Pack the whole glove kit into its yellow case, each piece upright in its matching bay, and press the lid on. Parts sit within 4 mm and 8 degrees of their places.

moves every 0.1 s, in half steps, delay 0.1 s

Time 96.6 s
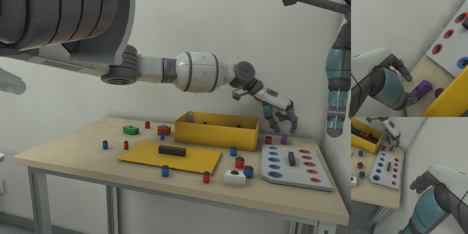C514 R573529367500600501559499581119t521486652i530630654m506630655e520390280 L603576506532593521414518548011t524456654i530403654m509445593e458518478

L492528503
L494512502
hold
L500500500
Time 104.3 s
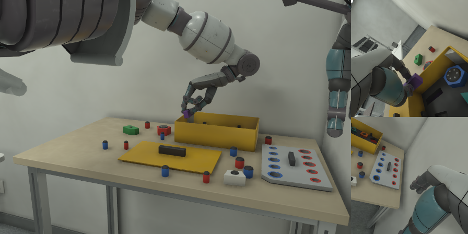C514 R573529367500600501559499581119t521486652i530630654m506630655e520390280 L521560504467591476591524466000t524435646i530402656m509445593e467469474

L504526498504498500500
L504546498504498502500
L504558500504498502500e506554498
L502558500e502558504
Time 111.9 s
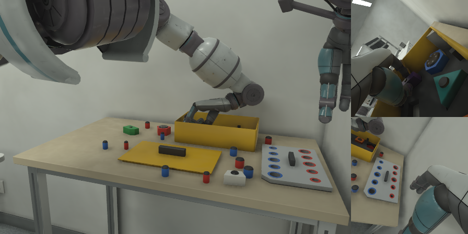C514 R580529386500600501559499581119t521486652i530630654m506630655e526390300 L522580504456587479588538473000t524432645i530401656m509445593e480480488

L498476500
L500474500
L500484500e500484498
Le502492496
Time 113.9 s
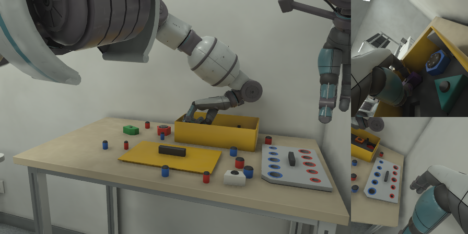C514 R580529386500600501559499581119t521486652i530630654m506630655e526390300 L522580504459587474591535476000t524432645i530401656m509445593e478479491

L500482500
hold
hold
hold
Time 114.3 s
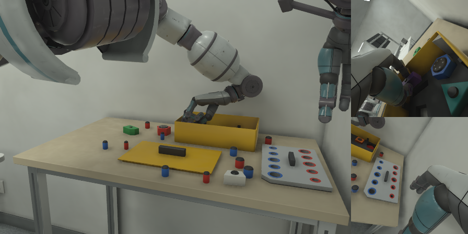C514 R580529386500600501559499581119t521486652i530630654m506630655e526390300 L522575504460588474591535476000t524432645i530401656m509445593e478476490

L500506500498502498500
L500512500e491512509
L500516500e489520511
L500520500500500498500e491522511
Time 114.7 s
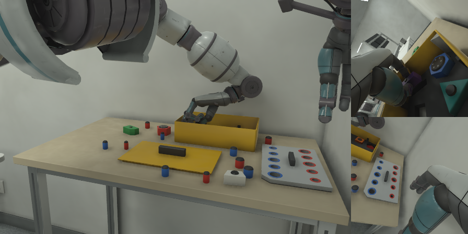C514 R580529386500600501559499581119t521486652i530630654m506630655e526390300 L522577504460588473591534475000t524432645i530401656m509445593e477477491

L500520500e498518506
L500518500e500516502
Le500512502
hold
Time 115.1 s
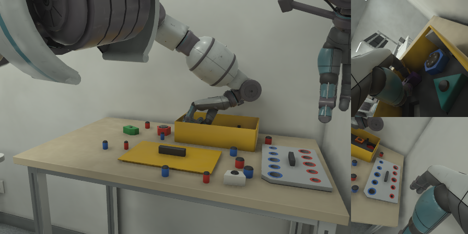C514 R580529386500600501559499581119t521486652i530630654m506630655e526390300 L522580504461588473591533475000t524432645i530401656m509445593e476481492

hold
hold
L498494500
L498484500e500480500
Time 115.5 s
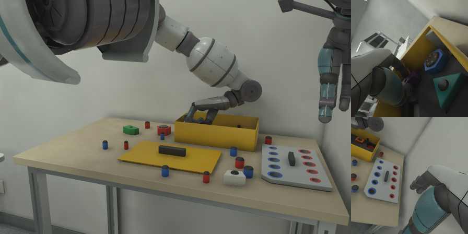C514 R580529386500600501559499581119t521486652i530630654m506630655e526390300 L522580504461588474591534476000t524432645i530401656m509445593e476482493

L498476500e498472500
L500474500e500474498
L500484500e500488500
Le502492496
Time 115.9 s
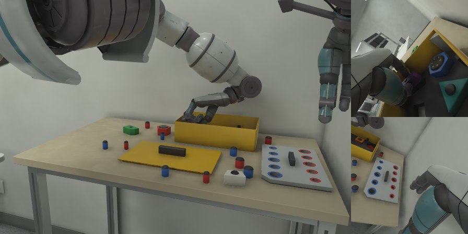C514 R580529386500600501559499581119t521486652i530630654m506630655e526390300 L522576504461588473591533475000t524432645i530401656m509445593e476477493

L500500500
hold
hold
hold
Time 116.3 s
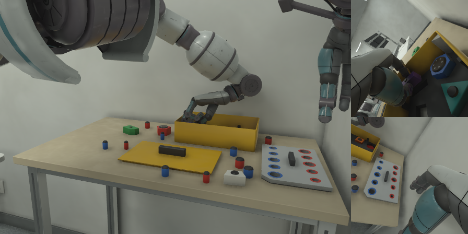C514 R580529386500600501559499581119t521486652i530630654m506630655e526390300 L522576504461588473591533475000t524432645i530401656m509445593e476476492

L500506498498500502500
L502512498498500504500e513512487
L502518498
L502516500
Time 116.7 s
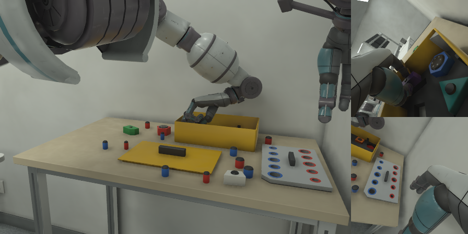C514 R579529386500600501559499581119t521486652i530630654m506630655e526390300 L522577504460587472591534475000t524432645i530401656m509445593e477478491

L500518500
L500516500
L500512500
hold
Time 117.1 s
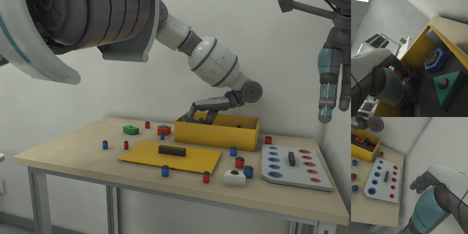C514 R580529386500600501559499581119t521486652i530630654m506630655e526390300 L522580504459587472591534475000t524432645i531401656m509445593e478481490

hold
hold
Lt497511505i498497499
hold
Lt498511505i498497499
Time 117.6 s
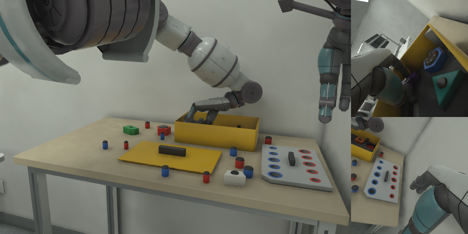C514 R580529386500600501559499581119t521486652i530630654m506630655e526390300 L522581504459587473591534475000t523433645i530400656m509445593e478481490

Lt498512505i499497499
Lt499512505i501500500
Li501502500
L500506498t499512505
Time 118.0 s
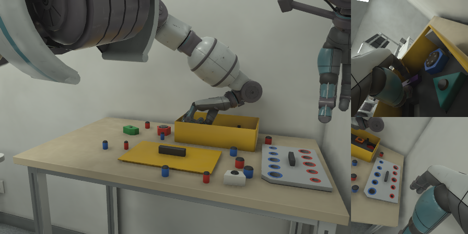C514 R579529386500600501559499581119t521486652i530630654m506630655e526390300 L522580504459587473591535475000t521436647i528397655m509445593e478481490

L500506498500500500500t500512505
hold
Lt500512505
hold
Lt501512505
Lt499524507
L500500498
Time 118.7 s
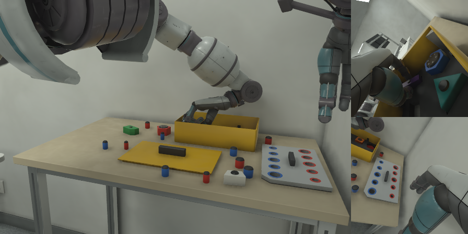C514 R579529386500600501559499581119t521486652i530630654m506630655e526390300 L522580504459587473590535475000t521438648i529399655m509445593e478481490

L500488498
L502476498t500522505e500474498
L502464498t501516502e500462494
L502450498t501502499e501450490
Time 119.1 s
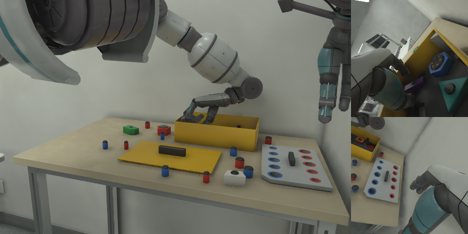C514 R580529386500600501559499581119t521486652i530630654m506630655e526390300 L522576504459587473590535475018t520460655i529399655m509445593e478478490

L500442500t500490498e503446488
L498452500t500487499e501456490
L500466500t500490499e501470492
L500482500
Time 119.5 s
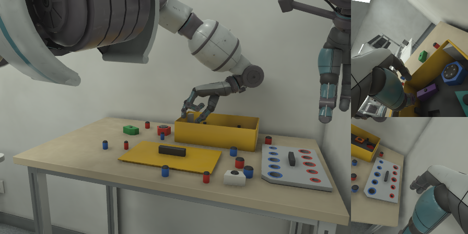C514 R580529386500600501559499581119t521486652i530630654m506630655e526390300 L522565504460587473591534475010t520453653i529399655m509445593e478467488

hold
L500502500
hold
hold
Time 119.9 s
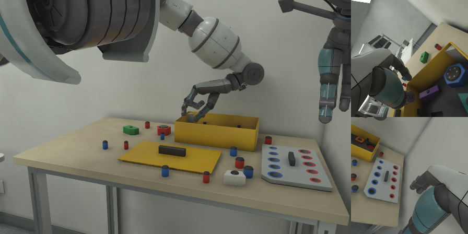C514 R580529386500600501559499581119t521486652i530630654m506630655e526390300 L522564504459587473591535475007t520450652i529399655m509445593e478465488

L502502502502504496500
L508506505507508490500e493492508
L512510507509512485500e481490519
L513514509512516479500e472486526
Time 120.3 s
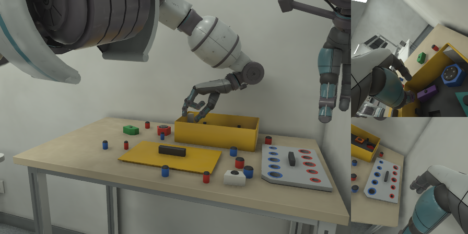C514 R580529386500600501559499581119t521486652i530630654m506630655e526390300 L523565505462590477591531473007t520450652i529399655m509445593e477464488

L513520509514518475500e468486530
L515524509514520473500e468492532
L513530509510516479500e467510534
L510532507507510484500e476524530
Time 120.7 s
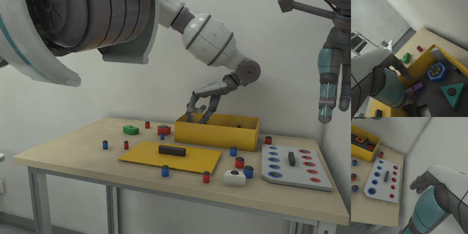C514 R580529386500600501559499581119t521486652i530630654m506630655e525390301 L527570507476596490591519463007t520450652i529399655m509445593e471463494

L506532502e484532521
L500528496500502496500e489530517
L498512494e491520513
L495506488e489516513
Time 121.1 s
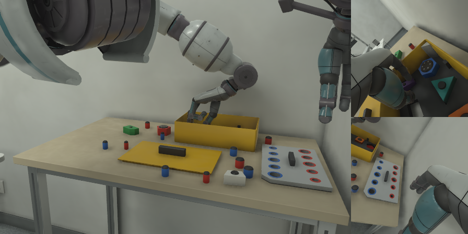C514 R580529386500600501559499581119t521486652i530630654m506630655e526390300 L528576508481598492590515460007t520450652i529399655m509445593e468468499

L493502485e491514511
L493500485e491514511
L497498492i501500500
hold
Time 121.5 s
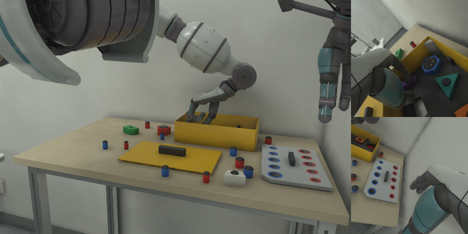C514 R580529386500600501559499581119t521486652i530630654m506630655e526390300 L527576505481598492590515460007t520450652i529399655m509445593e465471501

hold
hold
L500488500i499501499
L500474500
L502454500
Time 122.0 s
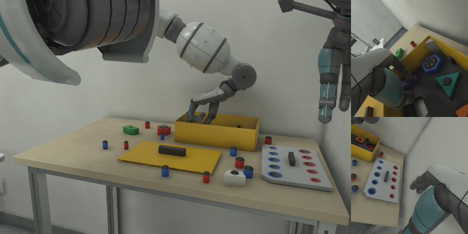C514 R580529386500600501559499581119t521486652i530630654m506630655e526390300 L527575505481598492591514460007t520450652i530399655m509445593e465471502

L500444500i500499500
L500446500
L500458500e496468496
Re500500500 L500478500e500482496
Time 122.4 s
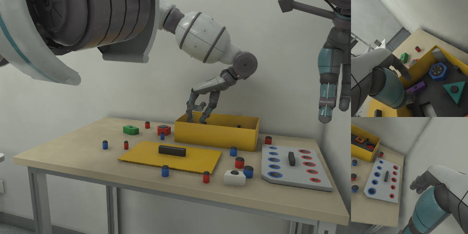C514 R580529386500600501559499581119t521486652i530630654m506630655e526390300 L527565505481598492591514460007t520450652i529399654m509445593e463465502

hold
hold
hold
L498500496494494500500
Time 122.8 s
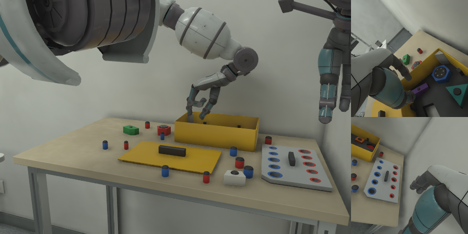C514 R580529386500600501559499581119t521486652i530630654m506630655e526390300 L527562505481598492591514460007t520450652i529399654m509445593e462462502

L497502492488488499500
L495506490482482497500
L491508487476476496500
L489510483472474494500
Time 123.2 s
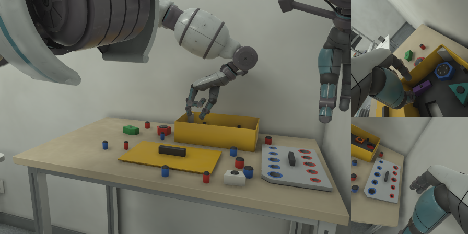C514 R580529386500600501559499581119t521486652i530630654m506630655e526390300 L526562503483597484593511466007t520450652i529399654m509445593e460465504

L489514483472474494500
L493520485476478494500
L495526490484484495500
L496528494492492497500
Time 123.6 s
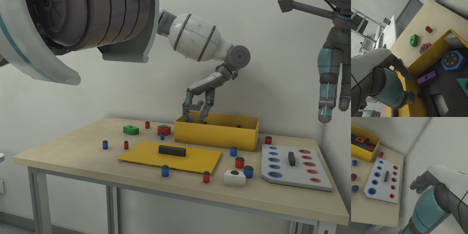C514 R580529386500600501559499581119t521486652i530630654m506630655e526390300 L525564499490593466598503481007t520450652i529399654m509445593e454471510

L498526498
L500522500498500500500e504510498
L502518502e504504496
hold
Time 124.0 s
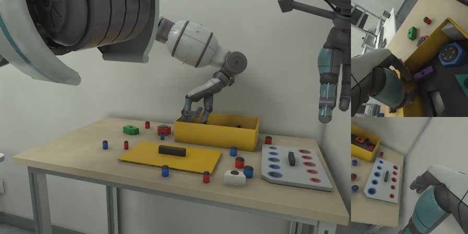C514 R580529386500600501559499581119t521486652i530630654m506630655e526390300 L524570498494592460599500486007t520450652i529399654m509445593e453476511

L500504502
L500502504
L502502506
L502502506
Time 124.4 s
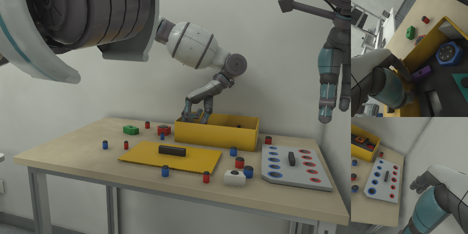C514 R580529386500600501559499581119t521486652i530630654m506630655e527390300 L524572498494591460599500486007t520450652i529399654m509445593e454476511

L502504506
L502502504i501500501
hold
Li503501501
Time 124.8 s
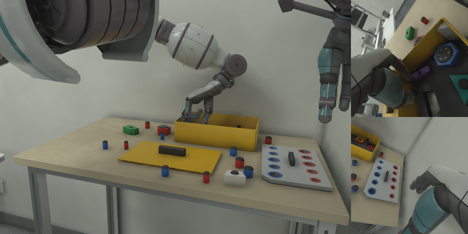C514 R580529386500600501559499581119t521486652i530630654m506630655e527390300 L525572499494591460599500486007t520450652i529399654m509445593e454477510

Li504502501
L500502504i505503500
L500506506500500498500i504503499
L499512508i504500499
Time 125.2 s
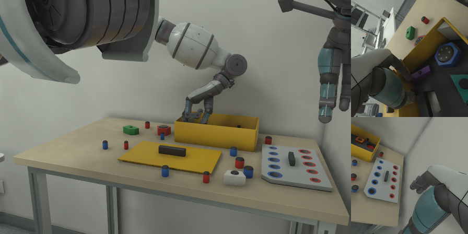C514 R580529386500600501559499581119t521486652i530630654m506630655e527390300 L525572499494591460599501486007t520450652i530399656m509445593e454477510

L501516508i503499499
L502516506502502498500i502500499
L502514504i501501499
L500510504i500502500
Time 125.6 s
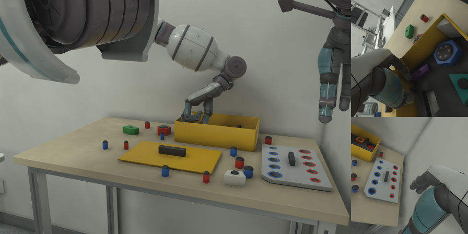C514 R579529386500600501559499581119t521486652i530630654m506630655e527390300 L524574499494591459599500487008t520450652i531398654m509445593e454478511

L500506502i499503501
Li499504502
Li499505502
Li499504501
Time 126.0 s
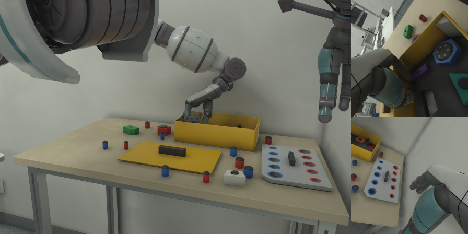C514 R580529386500600501559499581119t521486652i530630654m506630655e527390300 L524575499494592460599500487007t520450652i530400655m509445593e454479511

Li500502500
Li502499499
Li503495498
Li504493498
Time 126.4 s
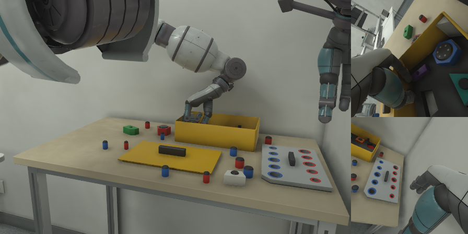C514 R580529386500600501559499581119t521486652i530630654m506630655e527390300 L524575499494592460599500486006t520450652i528402655m509445593e454478511

L502496500i504493498
L500486502i503495500
L500474502i500499501
L500462502i497507502
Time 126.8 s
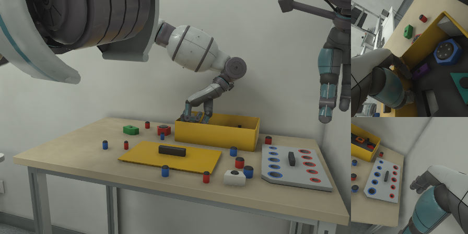C514 R580529386500600501559499581119t521486652i530630654m506630655e527390300 L525574499495592460599500486010t520450652i533394653m509445593e454478511

L500454500i497505501
L500450498e494466500
L500458498i499500500
L500468500
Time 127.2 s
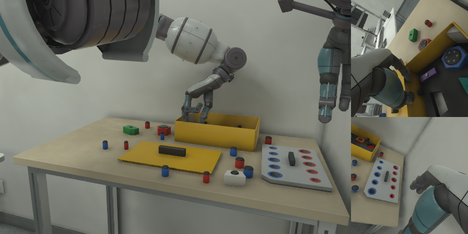C514 R580529386500600501559499581119t521486652i530630654m506630655e526390300 L524565499495592460599499486007t520450652i530399655m509445593e452472511

L500482500
hold
hold
hold
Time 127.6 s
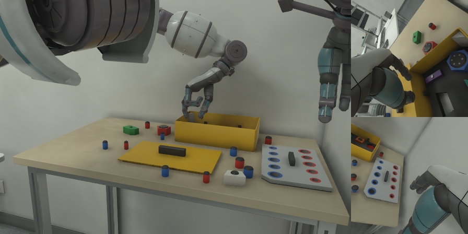C514 R580529386500600501559499581119t521486652i530630654m506630655e526390300 L524561499495592460599499486007t520450652i529399655m509445593e451470511

Lt499505501i500493500
L500500500t498512501i500488500
Li500489500
Li500492500
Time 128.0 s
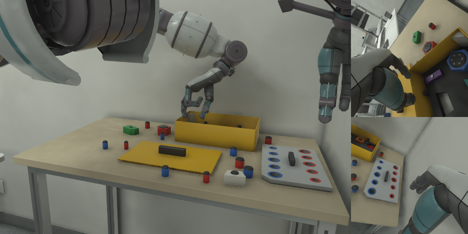C514 R580529386500600501559499581119t521486652i530630654m506630655e526390300 L524561499495592460599500486019t519457653i529390655m509445593e451470511

Lt500502500i500494500
Li500494500
Li500495500
hold
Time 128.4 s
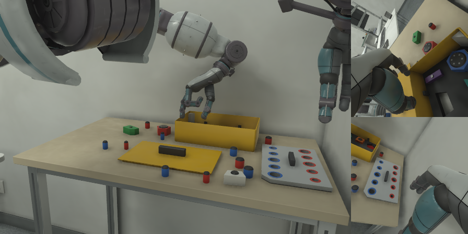C514 R580529386500600501559499581119t521486652i530630654m506630655e526390300 L524561499495592460599500486028t518461653i530381655m509445593e452470511

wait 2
L498492502502506500500
L494484504502512500500
L487480507504522498500
L483484511508530499500
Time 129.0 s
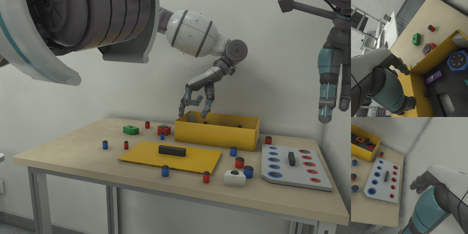C514 R580529386500600501559499581119t521486652i530630654m506630655e526390300 L524560499493592461598500482029t519461653i530379655m509445593e451468511

L479488510508536499500
L479492510508538499500e492468497
Re502500498 L477494512510538499500e488464499
L477494510510536497500e484466501
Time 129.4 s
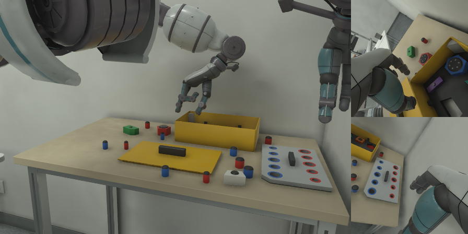C514 R580529386500600501559499581119t521486652i530630654m506630655e526390300 L520557502486594469591500459029t519461653i530379655m509445593e449462511

L477496510508536497500e478470504
L477502510508538497500e480476504
L477500512508538497500e471470506
L477498512506538494500e469472508
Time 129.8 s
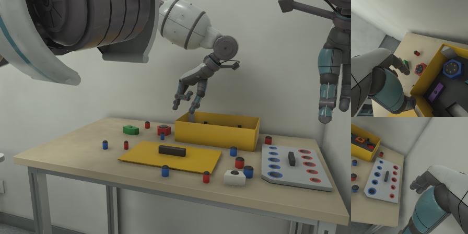C514 R580529386500600501559499581119t521486652i530630654m506630655e526390300 L515557505481596479577502436029t519461653i530379655m509445593e445456512

L475500510506538494500e465474509
L475504510506538494500e463474509
L473504510507536492500e461474509
L475504510507536492500
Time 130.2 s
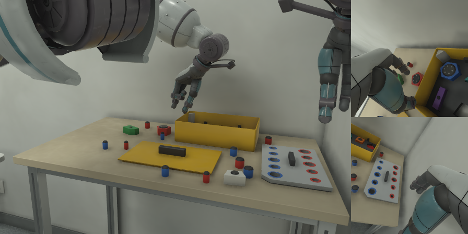C514 R580529386500600501559499581119t521486652i530630654m506630655e526390300 L510557507480597489559503419029t519461653i530379655m509445593e439451513

L475504512505536492500
L475506512505538492500
L473506512505538492500
L473508510503538492500
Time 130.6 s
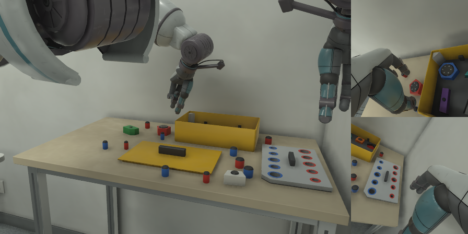C514 R580529386500600501559499581119t521486652i530630654m506630655e526390300 L505558510483598497535504406029t519461653i530379655m509445593e429447516

L473510512503538490500e430516527
L473510512503536490500e419526532
L473514512501536490500
L473516512499538490500e412530526
